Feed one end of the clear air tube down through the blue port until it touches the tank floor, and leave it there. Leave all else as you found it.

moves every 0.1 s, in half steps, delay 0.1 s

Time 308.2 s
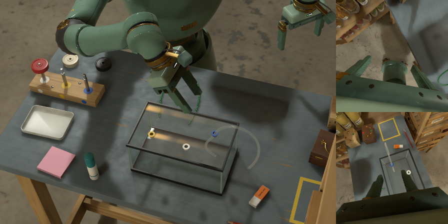C551 R503757464548585477458500409050e426748514 L577785539499600500409500458110e616744599

hold
R499498502
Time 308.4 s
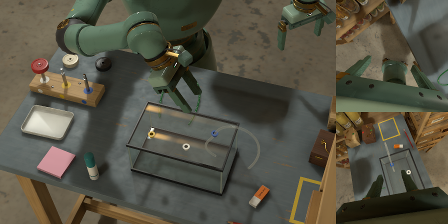C551 R503757464548585477458500409050e426748514 L577785539499600500409500458110e616744599

hold
hold
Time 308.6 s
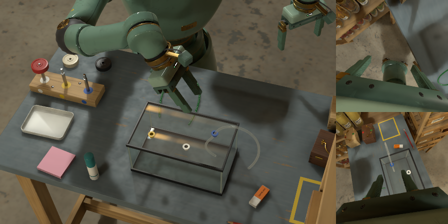C551 R503757464548585477458500409050e426748514 L577785539499600500409500458110e616744599

hold
hold
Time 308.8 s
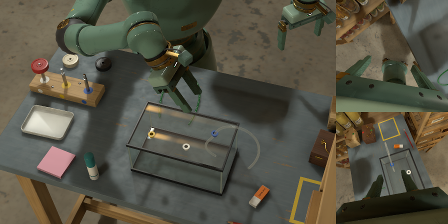C551 R503757464548585477458500409050e426748514 L577785539499600500409500458110e616744599

hold
